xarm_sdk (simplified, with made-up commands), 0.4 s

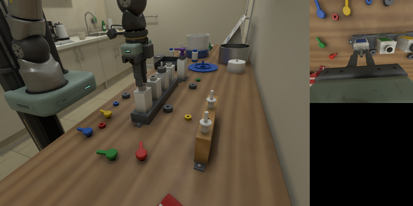R 495 13 140, 0 0 -100, 0 100 0, 24. Base. Camera 730 -422 330, -35 80 -49, 93 37 -7
arm.set_servo_cartesian([495.0, 13.0, 140.0, 179.9, 0.3, 179.9])
arm.set_gripper_position(182)
base.move(0.0, 0.0, 0.0)

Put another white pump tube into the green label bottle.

arm.set_servo_cartesian([497.5, 11.7, 161.9, 179.9, 0.3, 179.9])
base.move(0.0, 0.1, 0.0)
